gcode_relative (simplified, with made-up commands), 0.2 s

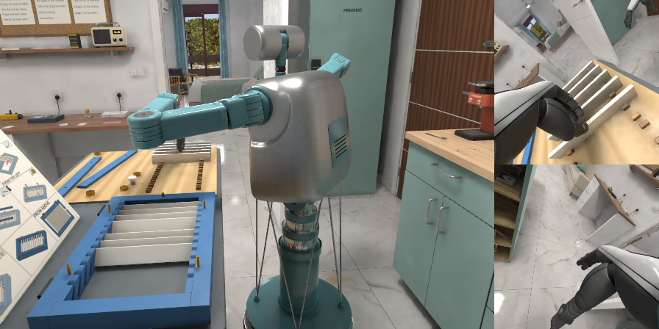R 261 -395 795, -8 0 -100, 100 0 -8, 96, tips 15 -12 123, 21 106 124, 4 106 125. L 450 162 952, 0 0 -100, -60 80 0, 13, tips 15 -33 124, 21 -61 125, 4 -61 125. Base. Camera -499 1140 1340, 52 -79 -33, -84 -54 -2

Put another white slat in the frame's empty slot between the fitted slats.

T2 G91 G1 X0.7 Y0.4 Z-12.5 A0.0 B0.0 C0.0 S8.6
T2 M100 (thumb) -0.1 -3.0 0.0
T2 M100 (index) 0.0 2.2 0.0
T2 M100 (middle) 0.0 3.0 0.0
